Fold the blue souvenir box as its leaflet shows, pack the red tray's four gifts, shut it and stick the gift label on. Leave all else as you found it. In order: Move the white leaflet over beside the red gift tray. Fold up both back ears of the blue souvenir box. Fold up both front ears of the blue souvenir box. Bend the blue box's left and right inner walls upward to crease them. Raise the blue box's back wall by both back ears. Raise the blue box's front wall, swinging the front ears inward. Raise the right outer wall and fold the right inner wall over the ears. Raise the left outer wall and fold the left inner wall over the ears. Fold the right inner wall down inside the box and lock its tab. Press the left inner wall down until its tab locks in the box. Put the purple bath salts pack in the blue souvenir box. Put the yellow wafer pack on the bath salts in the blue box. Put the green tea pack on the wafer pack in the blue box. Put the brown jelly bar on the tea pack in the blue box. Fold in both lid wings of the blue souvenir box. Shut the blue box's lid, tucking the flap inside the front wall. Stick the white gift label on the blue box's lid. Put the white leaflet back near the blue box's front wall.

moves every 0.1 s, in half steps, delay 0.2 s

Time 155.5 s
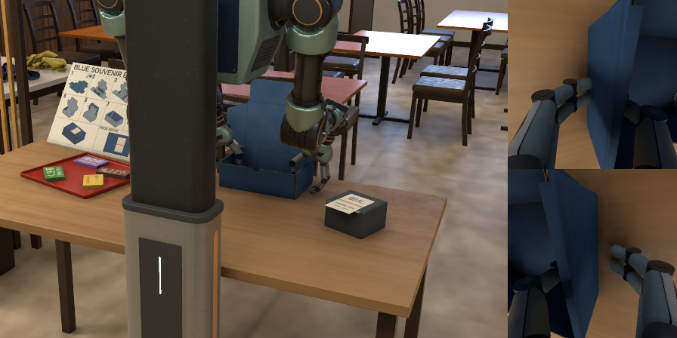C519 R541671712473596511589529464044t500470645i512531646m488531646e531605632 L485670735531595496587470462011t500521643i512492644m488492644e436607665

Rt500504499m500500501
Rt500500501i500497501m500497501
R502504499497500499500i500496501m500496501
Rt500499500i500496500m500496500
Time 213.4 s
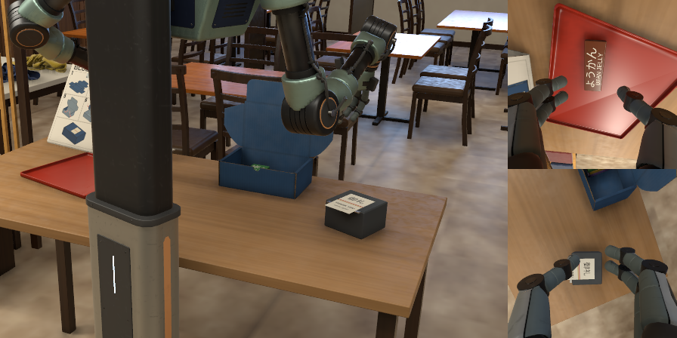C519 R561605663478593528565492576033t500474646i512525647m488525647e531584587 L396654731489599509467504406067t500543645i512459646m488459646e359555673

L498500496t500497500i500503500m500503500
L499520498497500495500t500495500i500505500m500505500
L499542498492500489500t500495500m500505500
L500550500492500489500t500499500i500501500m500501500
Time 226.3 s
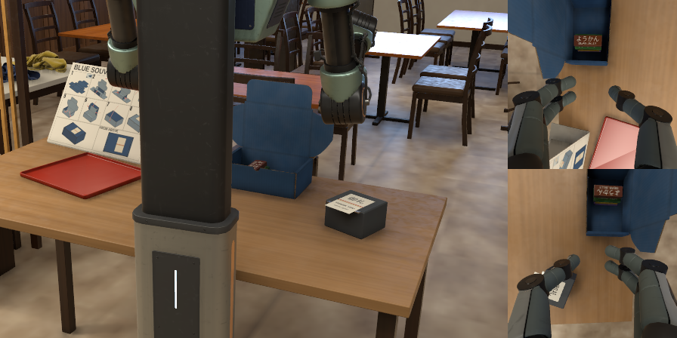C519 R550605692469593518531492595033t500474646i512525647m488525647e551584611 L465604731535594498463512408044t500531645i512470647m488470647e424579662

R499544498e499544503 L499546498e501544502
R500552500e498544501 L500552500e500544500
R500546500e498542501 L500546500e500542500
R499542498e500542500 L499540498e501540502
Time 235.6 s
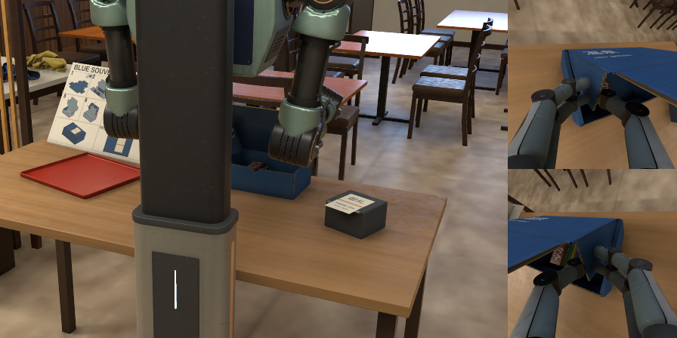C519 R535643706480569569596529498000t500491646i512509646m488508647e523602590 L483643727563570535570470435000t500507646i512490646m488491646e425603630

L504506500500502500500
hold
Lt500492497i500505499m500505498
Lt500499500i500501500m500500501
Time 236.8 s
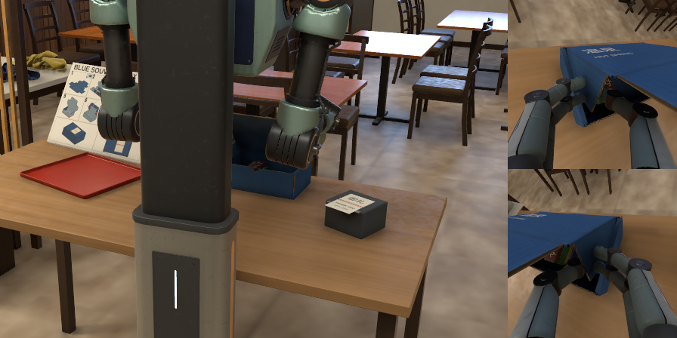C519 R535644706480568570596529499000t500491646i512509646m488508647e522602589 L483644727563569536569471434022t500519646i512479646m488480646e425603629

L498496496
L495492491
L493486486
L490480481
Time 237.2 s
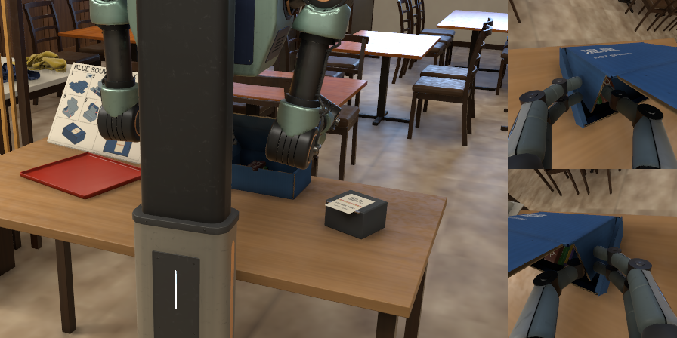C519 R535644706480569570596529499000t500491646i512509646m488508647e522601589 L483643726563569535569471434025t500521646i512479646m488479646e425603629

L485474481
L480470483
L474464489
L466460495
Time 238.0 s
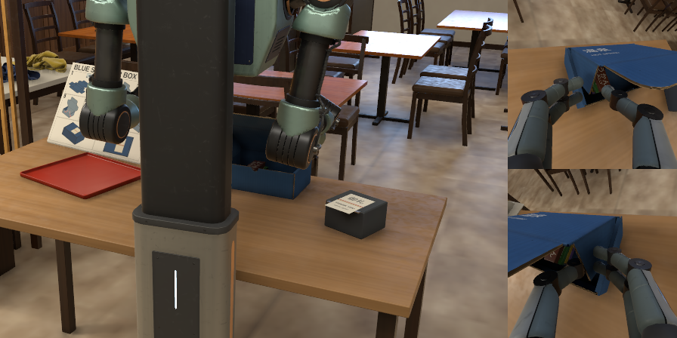C519 R535644706480569570596529499000t500491646i512509646m488508647e522602589 L473628722563571532571464439024t500521646i512480646m488479646e412603630

L491438509451474492500
L511440503449474493500
L529446496448474491500
L545454490448474491500
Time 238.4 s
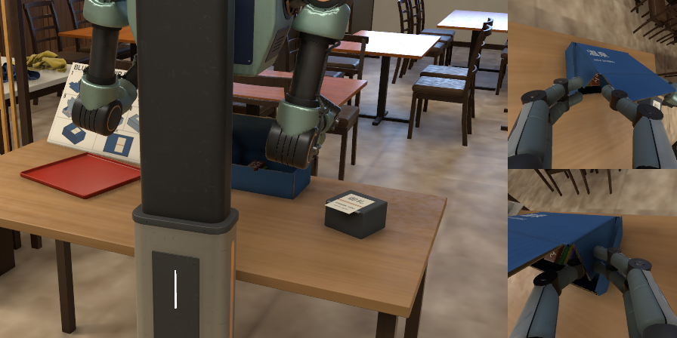C519 R535644706480569570596529499000t500491646i512509646m488508647e522602589 L470618724562576519577446466024t500521646i512480646m488479646e409601645

L552464487448474491500
L555472485449474493500
Rt500516491i500492497m500490496 L558482481449472493500
L558494477451474492500
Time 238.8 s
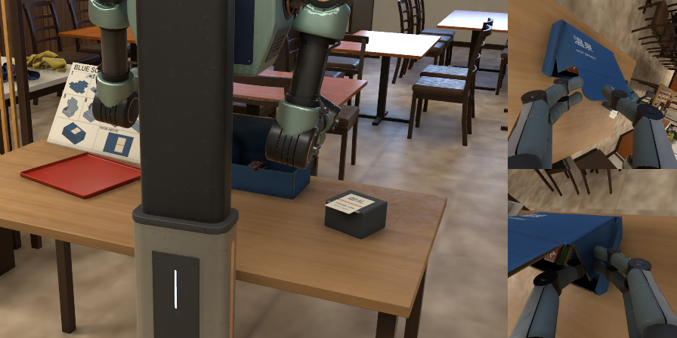C519 R535644706480569570596529499000t500491646i512509646m488508646e522601589 L480609722565576502576435505024t500521646i512480646m488479646e422600654

L558504477450474490500
L558510477448474491500
L559514478449474493500
L556516482451474492500
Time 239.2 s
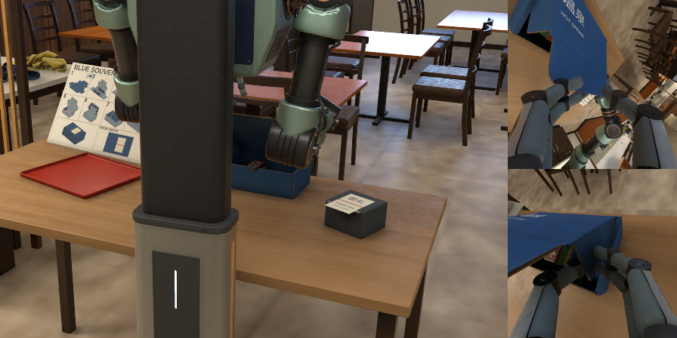C519 R535644706480569570596529499000t500491645i512509646m488508647e522601589 L493608717570570487567441544024t500521646i512480646m488479646e434599654

L544516484459476495500
L519516485472482499500
L503512489484490499500
L499506494
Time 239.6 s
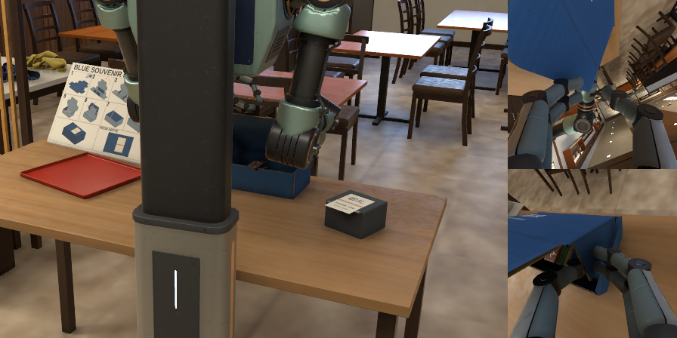C519 R535644706480569570596529499000t500491645i512509646m488508647e522601589 L504612713576561478555458573024t500521646i512480646m488479646e439599652

Li500499501
hold
hold
Rt500509496i500496499m500495498
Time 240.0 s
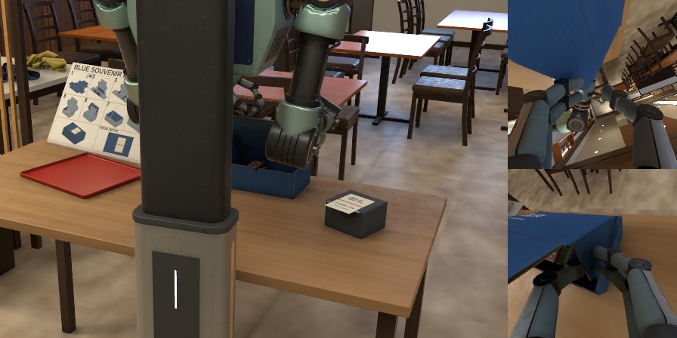C519 R535644706480569570596529499001t500491646i512509646m488508647e522601589 L504613712577560477552462576024t500521646i512480647m488479646e438599652

Rt500501500i500500501m500499500
Rt500499500i500502500m500502500
Rt500498500i500503500m500503500
Rt500497499i500504500m500504500
Rt500492499i500509500m500509500
Rt500484500i500516500m500516500
Rt500478500i500522500m500522500
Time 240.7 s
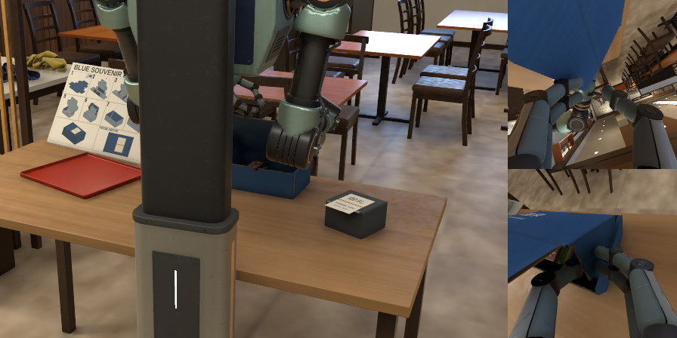C519 R535644706479569570596529499007t500487646i512512646m488511647e523602589 L504613712577559477552462576024t500521646i512480647m488479646e438599651

Rt500475500i500526500m500526500
Rt500474500i500528501m500527500
Rt500475500i500526500m500526500
Ri500516499
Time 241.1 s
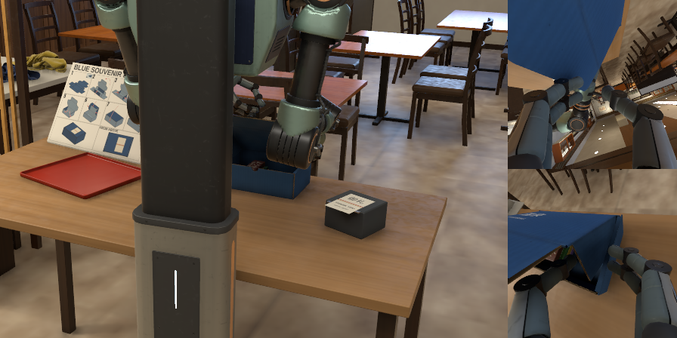C519 R535644706479569570596529500058t500462646i512537647m488536647e523602589 L504613712577559477552462576024t500521646i512480647m488479646e438599651

Ri500508499m500509499
Li500499500
hold
hold
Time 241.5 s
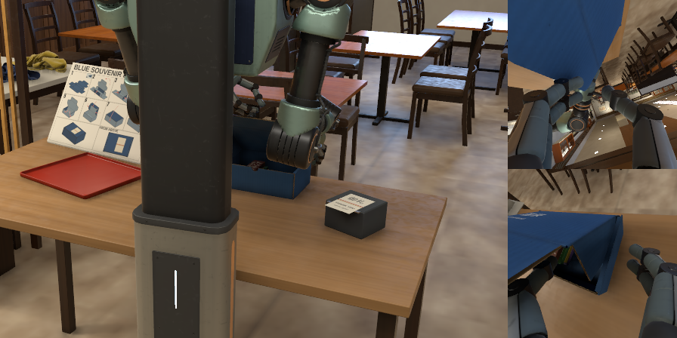C519 R535644706479569570596529500099t500442646i512557646m488557647e523602589 L504613712577559477552462576024t500521646i512480647m488479646e438599651

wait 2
R500496496
R497492490
R496486484
R493480479501500502500
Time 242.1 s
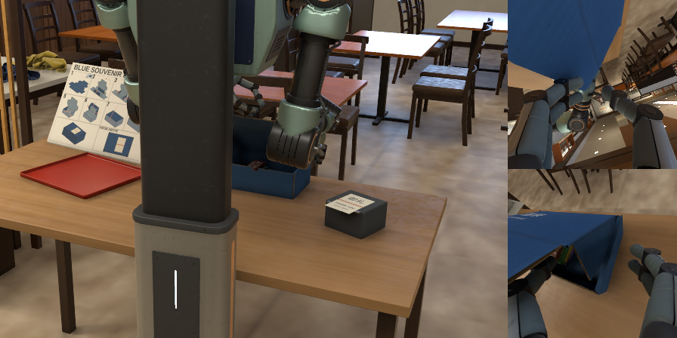C519 R535644705479569570596529500100t500441646i512558647m488558647e522601588 L504613712577559477552462576024t500521646i512480647m488479646e438599651

R497472477
R502468474500500500500
R511464474
R520462474 Li500499499
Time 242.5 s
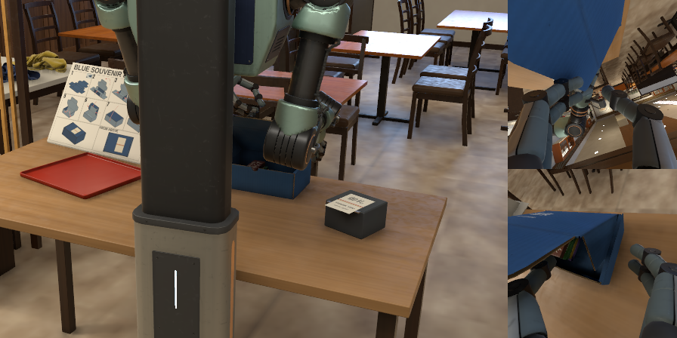C519 R534638700479569570596530500100t500441646i512558647m488558647e521601584 L504613712577559477552462576024t500521646i512480647m488479646e438599651

R539458480 L495506491504502500500
R565460491 L492520480512506498500
R576466519499494503500 L489530470516510496500
R568476557499484507500 L487534466518510495500i500497501
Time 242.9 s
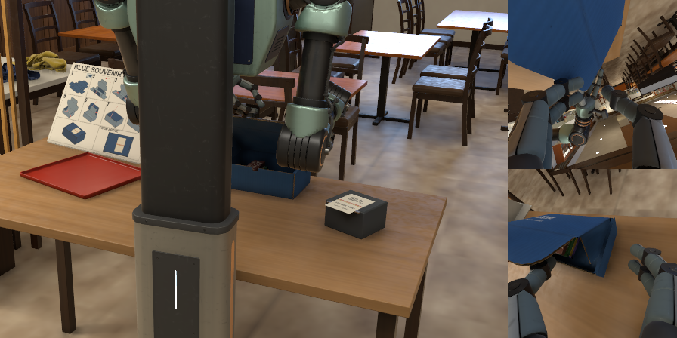C519 R543630696479569570596529500100t500441646i512558647m488558647e535601580 L503615710577560478554458573024t500521646i512482645m488479646e438600649

R548488588498474510500 L486538469521512493500i500497502
R525500604497466511500 L484540470523516492500i500497502
R497506603496464513500 L486538473523516492500i500497502
R470512597496464513500 L488538472524516494500
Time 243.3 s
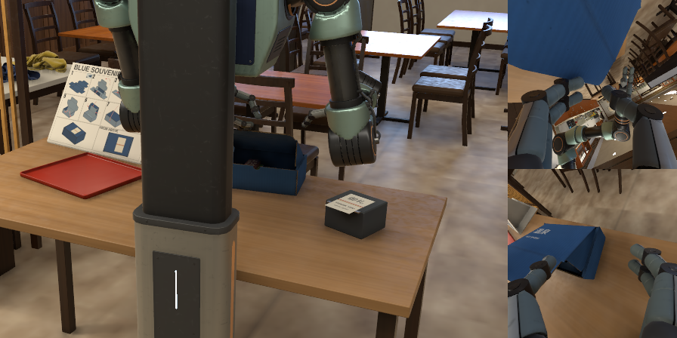C519 R554628713462568563592536517100t500441646i512558647m488558647e557601600 L500623703578560479558445560024t500521646i512481646m488479646e434602640

R452516586498466513500 L488538472526518493500
R445518576498468513500 L491538473526518493500
R446520565497470511500 L492534480524516494500i500498500
R450520551497474508500 L494528485520512494500
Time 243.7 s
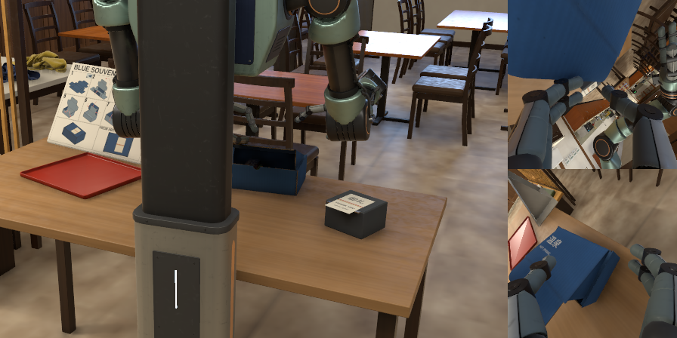C519 R545631733440564548580546538100t500441646i512558647m488558647e556595629 L498631698578560481562433541025t500521646i512480647m488479646e432603633

R455520539497478508500 L494524489518510495500
R458520531497482506500 L496522488518510495500i500499500
R451522528498484505500 L495524487520512494500
R435530518499488503500 L494530485521514493500
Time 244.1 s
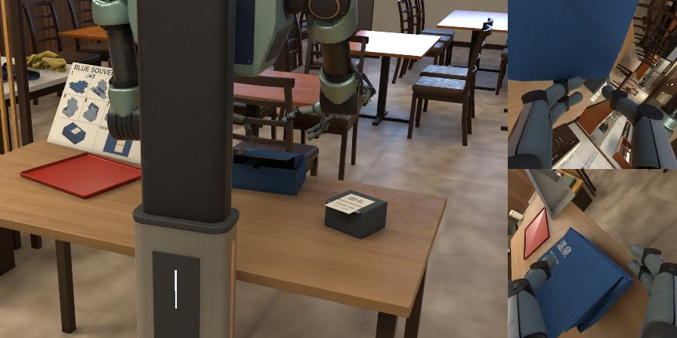C519 R535636743428560535569552551100t500441646i512558647m488558647e554584647 L497637695578559482562426526025t500521646i512479647m488479646e430603629

R425538512499494503500 L493534483524514494500
R421544501500498500500 L494522489516508496500
R430544491501502497500
R449544479 Li500499500
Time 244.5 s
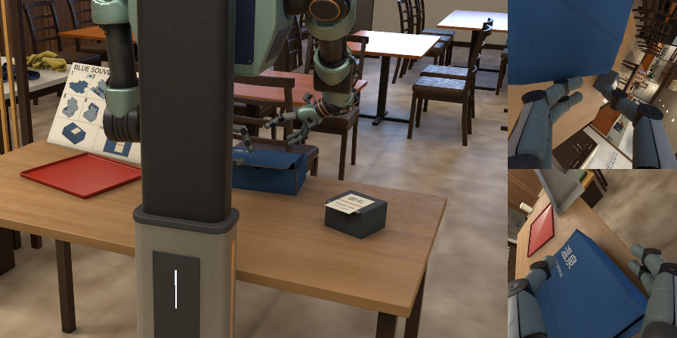C519 R519643746425559531564553555100t500441646i512558647m488558647e549576657 L496644693579559484560421509025t500521646i512480647m488479646e428603625

R470534477
R487520484
Li500499500
hold
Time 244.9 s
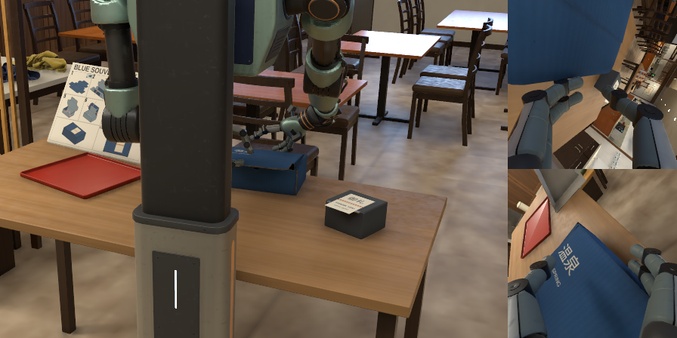C519 R511652743426559531565553554100t500441646i512558647m488558647e544579655 L496644693579559484560421509024t500521646i512480647m488479646e428603625

hold
R500496496
hold
R497498490
R496498484
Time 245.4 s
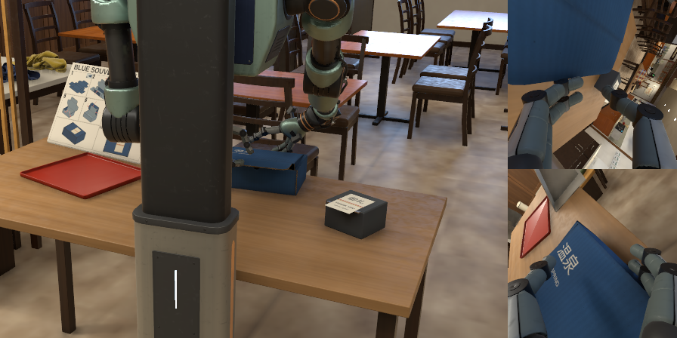C519 R511651743426559532565553554100t500441646i512558647m488558647e544579655 L496644693579559484560421509024t500521646i512480646m488479646e428603625

R493498479
R492498477500500500500 L501498497502502499500
R491498478m500497501 L501498493
R492498480m500497501 L498500488
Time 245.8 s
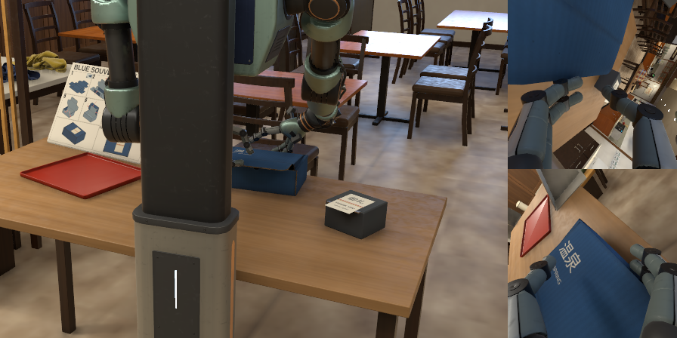C519 R511651740426559531565552555101t500441646i512558647m488561646e542584649 L496644693579559484560421509025t500521646i512479647m488479646e428603625

R492498481m500497501 L494500485
R493498483m500497501 L495498487
R496498488m500497501 L497498490
hold
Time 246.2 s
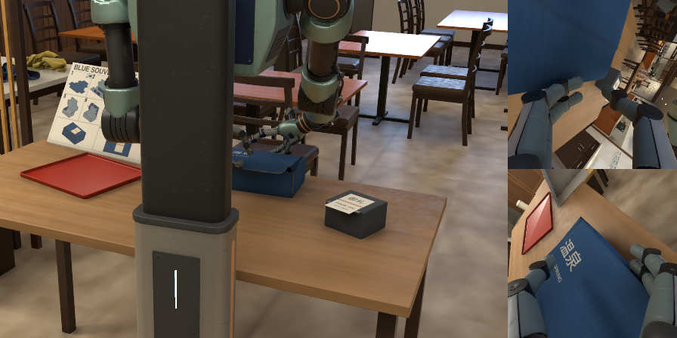C519 R510651737426559531565552555100t500441646i512558647m488559646e540588644 L495644691579559484560421508025t500521646i512480646m488479646e428603623

hold
Li500500501
hold
hold
Rm500499500
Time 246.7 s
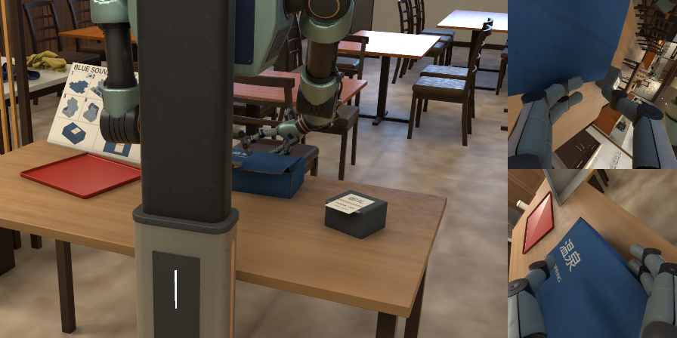C519 R509651736426559531565552555100t500441646i512558647m488557647e540589644 L495644690579559484560421508024t500521646i512480647m488479646e428603623

L502500499
Li500500499
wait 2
R497498499498500501500 L499506494514506497500
R496496500496498502500 L497514490527512495500
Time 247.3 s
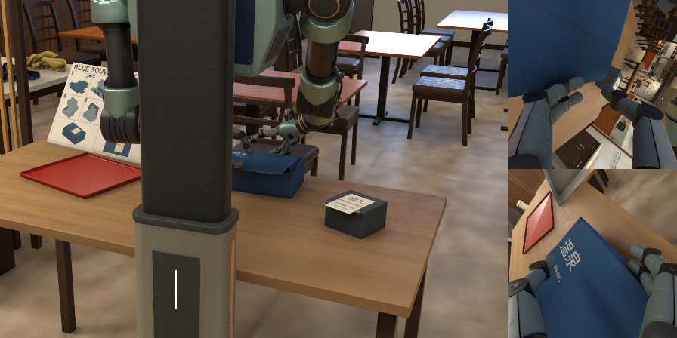C519 R509651736426559531565552555100t500441646i512558647m488557647e540589644 L495644690579559484560421508024t500521646i512481646m488479646e428603623

R494496501495498503500m500500499 L497516490533514494500i500498501
R495496503495498503500 L499518489534516496500
R495496503495498503500 L499516489534516496500
R496496505495498503500 L499518489533516494500i500498500
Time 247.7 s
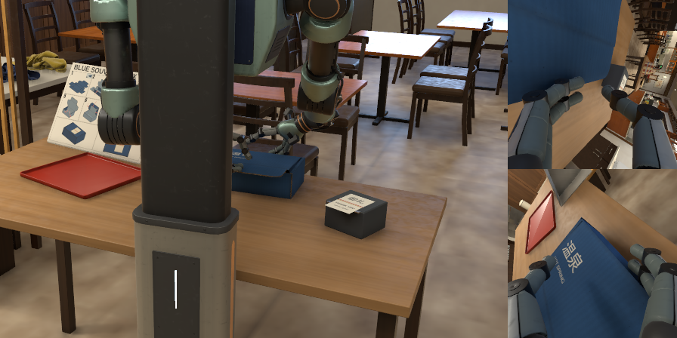C519 R508651736425559528564555554100t500441646i512558647m488558646e541586647 L495647689580559489557419484024t500521646i512481646m488479646e427603619

R496496502m500500501 L499518489533516494500
R496496502496500502500m500501501 L497518490533516494500i500498500
R496496502495498503500 L497516490533516494500
R497496504 L498518492534516496500i500497501
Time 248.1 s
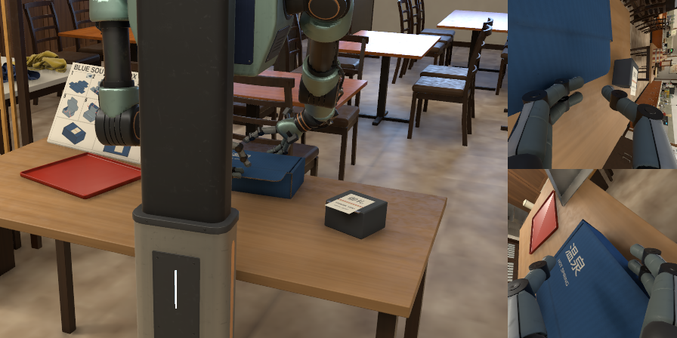C519 R508651737423559526562558552100t500441646i512558647m488558647e542583651 L495651687582557494550424458024t500521646i512481646m488479646e426602615

L498520496532514497500
L499520498532514497500i500496501
L499520498533516498500i500494502
L497520499533516498500
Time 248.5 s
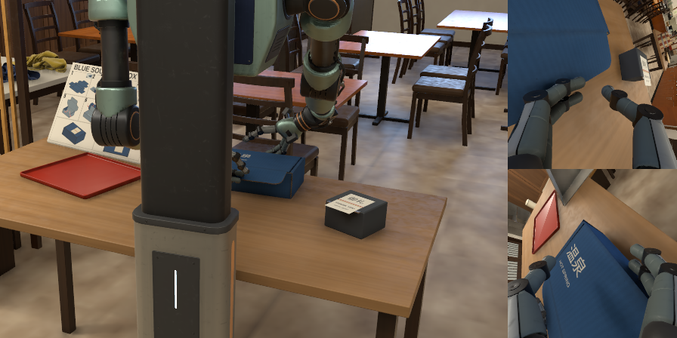C519 R507651738422558524561560552100t500441646i512558647m488558647e543580654 L494655686583556499542437435023t500521646i512483646m488480646e425601612

L496520502532516497500i500493502
R499498498m500499500 L496522502532516497500
Rm500498500 L497520499532516497500i500493501
Rm500497500 L498518501530516498500m500499501
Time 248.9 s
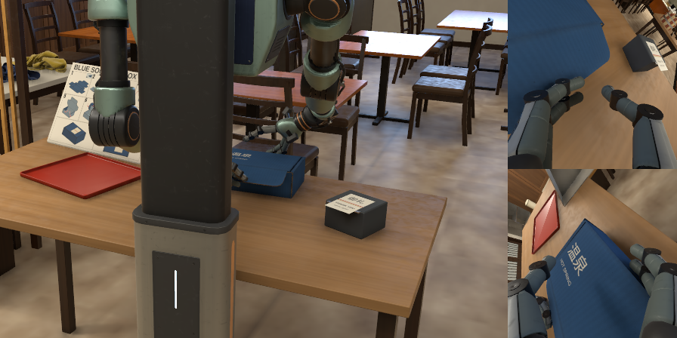C519 R507651738423558524561559552101t500441646i512558647m488560647e543580654 L493660686584554504531458415023t500521646i512481647m488481646e424601612

L501506506527514499500
Rm500496500 L503488514518510500500
L506474515511506499500
Rm500492502 L506464515m500497501
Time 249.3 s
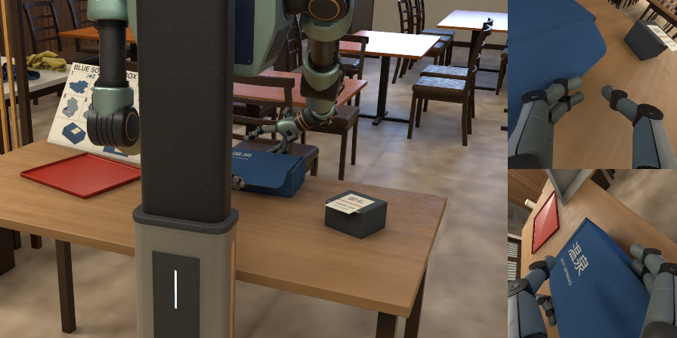C519 R507650739423559525561559553102t500441646i512558647m488563645e543580654 L493661687585553505523472407023t500521646i512479647m488482646e423601612

Rm500489502 L506458512i500496501m500495501
Rm500487503 L506456512m500494501
Rm500485503 L509458518i500497501m500493501
Rm500483503 L512462523m500492501
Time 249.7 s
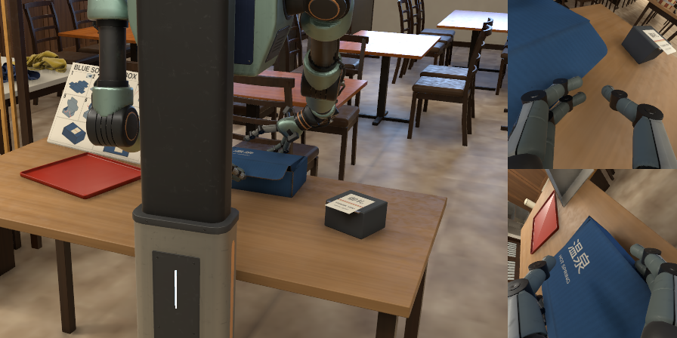C519 R508650739423559525561558553104t500441646i512558647m488566644e543580654 L493654688585552506523473406022t500521646i512479647m488484646e423601611

Rm500482504 L514466527m500491502
Rm500480504 L512470528499500498500m500490502
Rm500480503 L513482529496498500500
Rm500481503 L512496532493498499500i500498500m500492501
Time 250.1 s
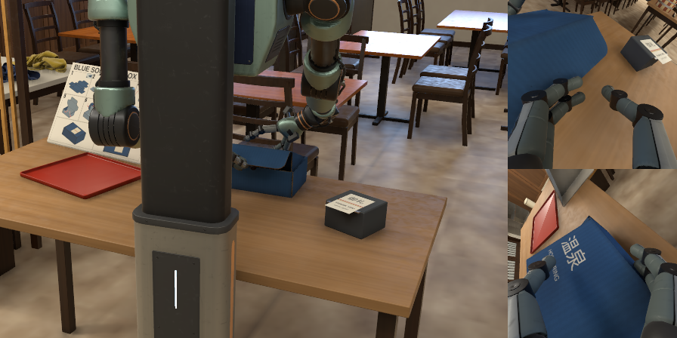C519 R508650739423559525561558553102t500441646i512558647m488563646e543580654 L495648692585552506523473407024t500521646i512479647m488481647e424602613

Rm500481502 L512508532490498498500m500494500
L512512532493496499500m500496500
R496498493500498500500 L509510527496498500500m500499500
R497498490504496498500 L508506519i500497501m500504500
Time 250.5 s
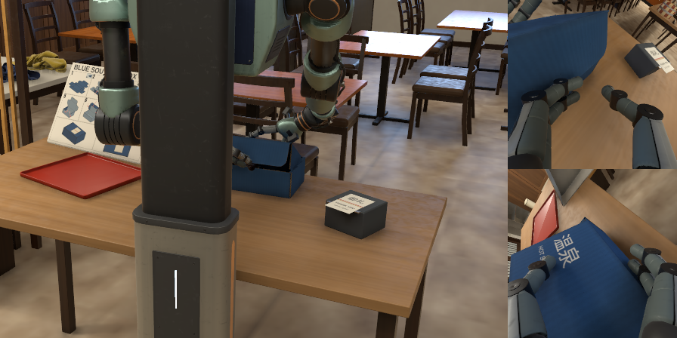C519 R508651739423559524561559553099t500441646i512558647m488555647e543580654 L497649699585552506526468409027t500521646i512480646m488474647e426603620

R498500488510492497500m500489500 L504506507m500506499
R498502483516486496500m500491500 L499504498503502501500
R500506478524482494500m500492500 L498504492504504500500m500503499
R501512477525480491500m500496500 L497502490506504499500m500502500
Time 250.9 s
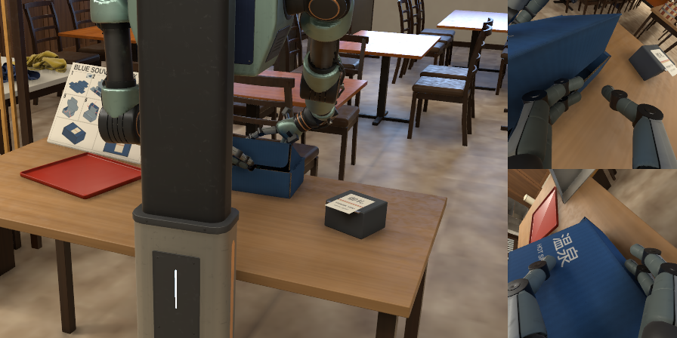C519 R507651738423559524559553560096t500441646i512558647m488551647e542582652 L498651701585552505525468409024t500521646i512481647m488479647e427603623

R500510482515486494500m500497500
Rm500499500
R502506490m500499500 L502496504i500495501
Rt500499499m500501500 L502496504500500500500
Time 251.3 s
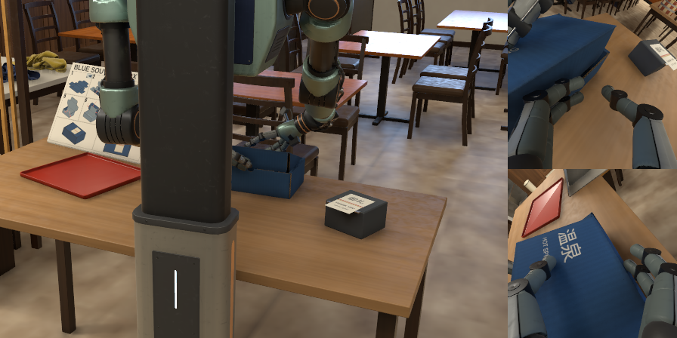C519 R507652736422558524555544571096t500441646i512558647m488552647e542584650 L497652699585552505524471407023t500521646i512481647m488481646e426603621

Rm500502500 Lm500499500
Rm500502500 L501494502i500494501
Rm500503500 L495492491500502500500
R501506493503498496500t500499500m500503500 L490490481m500499500
R499508494511492494500m500503500 L483488475500502500500i500494501
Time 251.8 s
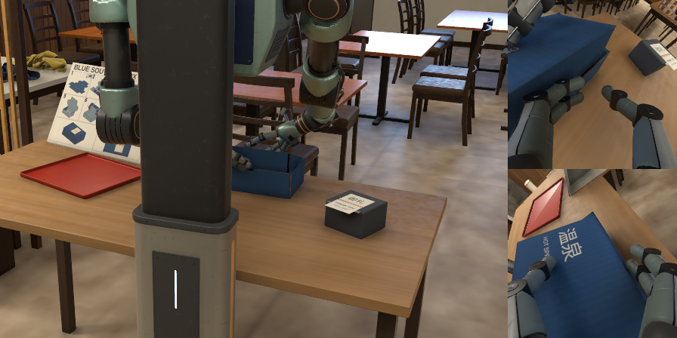C519 R507652735422558524555544571098t500441645i512558647m488555647e542584650 L496652698585552505523471407023t500521646i512481647m488481647e426603620

R497508495517488493500 L477486474i500500499
R496508497521486493500 L473482474i500503499
R495510498521486493500t500501501 L469480476
R495508498521486493500 L467478476i500503500
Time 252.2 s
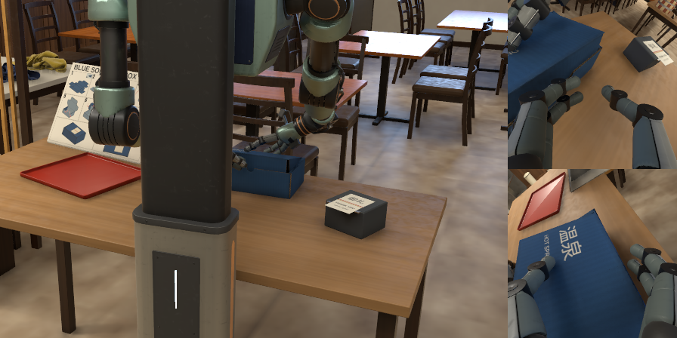C519 R507654735423558525550533580101t500440645i512558647m488557647e542584650 L491648692585552504523471407025t500521646i512478647m488480647e421602615

R494506501521486493500 L470480477
R494506501519486492500 L483486484i500501500
R496504500515488494500 L495494494
R497504499513490495500t500501500
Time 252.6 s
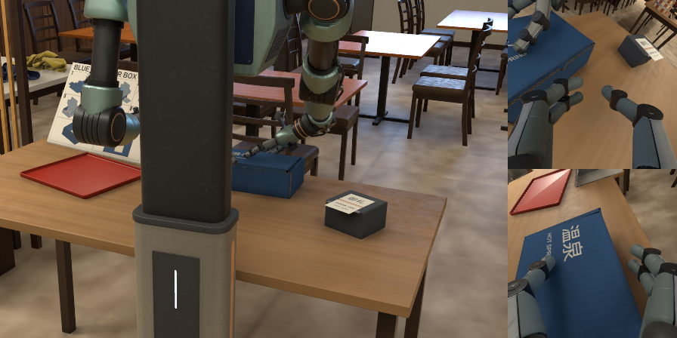C519 R505656735423559525543519588100t500440646i512558647m488557647e542581653 L486645689585552504523471407024t500521646i512480647m488480647e415601611

R497504499513492495500
R497502499511494494500
R498506496509496495500t500503500
hold
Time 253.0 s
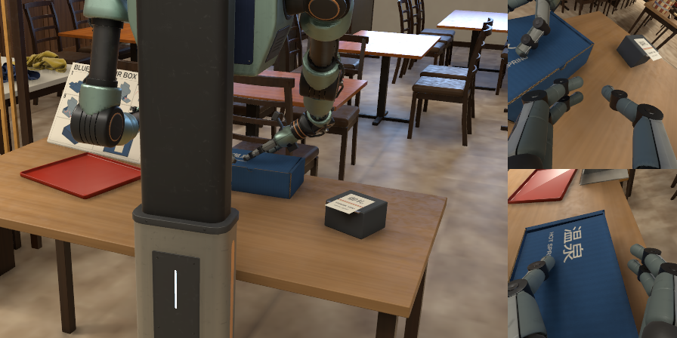C519 R505656736423559525538511592101t500439645i512558647m488557647e542580654 L486645689585552504523471407024t500521646i512480647m488480647e414601611

Rt500503501
Rt500503501
hold
R501504497t500507501i500496500m500497500 L501498502t500495500i500504500m500504500
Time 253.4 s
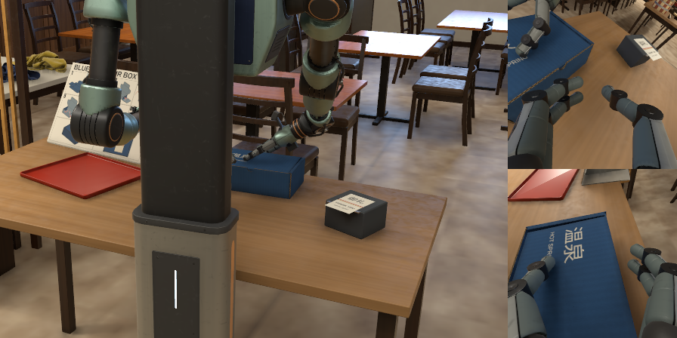C519 R505656736423558525538511592101t500440645i512558647m488557647e542580654 L486645689585552504523471407024t500521646i512480647m488480647e414601611

R504484498t500514500i500488500m500490499 L503492519503502501500i500505500m500505500
R509460500t500513500i500488500m500490499 L505484536506502503500t500495500i500505500m500505500
R518446495507502496500t500509500i500488500m500489500 L506480546507502505500t500496498i500503499m500503499
R535454481511502492500t500504500i500488500m500488500 L508480545506502503500t500489495i500508497m500508497
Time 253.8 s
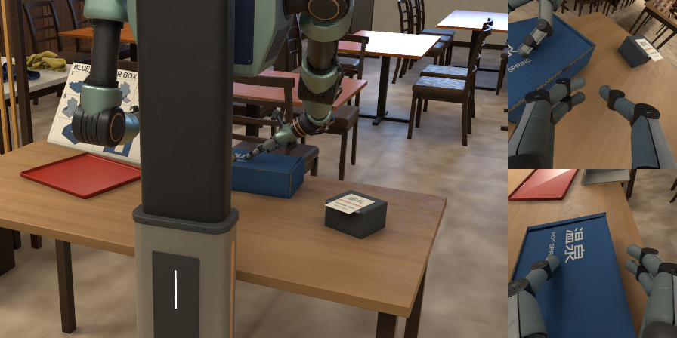C519 R506652736423559525538509592081t500451645i512549646m488549646e540584649 L486644693585553505522473406015t500517646i512484647m488484647e415602615

R552464466516502487500t500503500i500488500m500488500 L506480546509504504500t500496499i500503499m500502499
R570472452525504483500t500505500i500488500m500488500 L508478550509504504500t500493498i500505498m500505498
R583478443530504480500t500508500i500488500m500488500 L509478552509502504500t500491496i500508497m500508497
R592482438532504479500t500510500i500488500m500488500 L509478556510502506500t500506503i500497502m500497502
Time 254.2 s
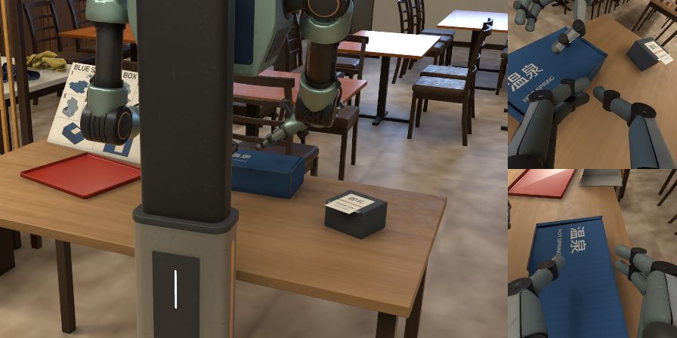C519 R516644730430563534540494591063t500455645i512535647m488536646e540595633 L488640704583555506520479404003t500509643i512489645m488489645e418603624

R595482439532504479500t500512500i500495500m500494500 L509480556510502506500t500509504
R593484440531504477500t500512500i500495500m500495500 L509480556509502504500
R593484440533504476500i500499500m500499500 L508482559509504504500
R592486438533504476500t500507498i500492498m500492498 L506486560510504506500
